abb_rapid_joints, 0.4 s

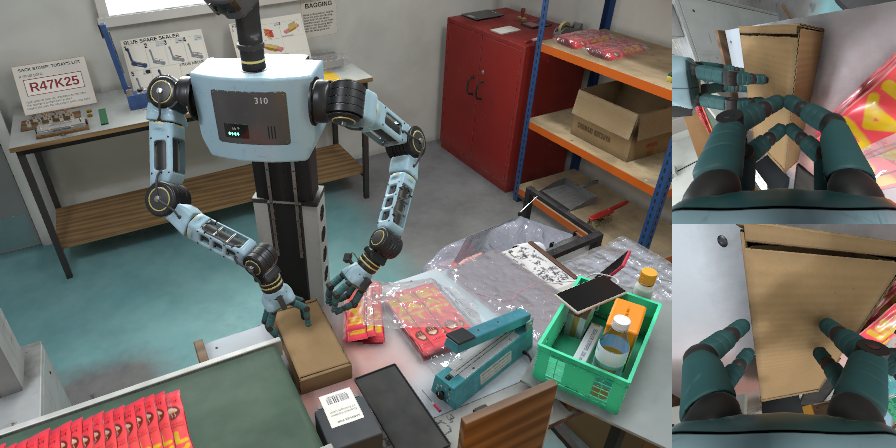R joints 34 2 -85 72 38 -60 -53, 331 118 58, 4 28 -96, -61 77 20, 71, tips 18 -43 131, 19 44 130, -19 43 131, -19 -44 131. L joints -48 30 3 109 81 -40 -84, 260 222 88, 42 -59 -69, -41 56 -72, 0, tips 18 6 131, 19 -7 130, -19 -4 130, -19 9 131. Torso joints 803. Base. Camera 1362 506 1114, -81 -19 -56, -20 98 -5
T_ROB_R: MoveAbsJ [34.2,2.1,-85.1,71.7,37.7,-59.5,-53.5], vmax, fine, tool0;
T_ROB_R: g_MoveTo 71.1;
T_ROB_R: Set_thumb [18.5,-43.0,130.9];
T_ROB_R: Set_index [18.6,44.3,130.4];
T_ROB_R: Set_middle [-18.6,42.6,131.2];
T_ROB_R: Set_ring [-18.6,-43.6,130.6];
T_ROB_L: MoveAbsJ [-47.5,29.6,3.3,109.3,80.6,-40.0,-83.9], vmax, fine, tool0;
T_ROB_L: g_MoveTo 0.0;
T_ROB_L: Set_thumb [18.2,5.8,131.3];
T_ROB_L: Set_index [18.6,-6.9,129.8];
T_ROB_L: Set_middle [-18.6,-4.1,130.1];
T_ROB_L: Set_ring [-18.6,8.5,131.3];
Set_torso [802.7];
Set_base [0.0,0.0,0.0];

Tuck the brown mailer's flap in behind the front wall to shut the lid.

T_ROB_R: MoveAbsJ [34.6,3.1,-85.0,73.3,37.3,-60.4,-52.9], vmax, fine, tool0;
T_ROB_R: g_MoveTo 46.8;
T_ROB_R: Set_thumb [18.5,-30.4,130.9];
T_ROB_R: Set_index [18.6,31.1,130.7];
T_ROB_R: Set_middle [-18.6,30.6,131.2];
T_ROB_R: Set_ring [-18.6,-35.2,130.7];
T_ROB_L: MoveAbsJ [-44.1,33.1,1.6,110.2,74.7,-42.4,-79.5], vmax, fine, tool0;
T_ROB_L: g_MoveTo 6.4;
T_ROB_L: Set_thumb [18.2,14.7,130.8];
T_ROB_L: Set_index [18.6,-15.4,130.1];
T_ROB_L: Set_middle [-18.6,-13.7,130.6];
T_ROB_L: Set_ring [-18.6,14.7,130.7];
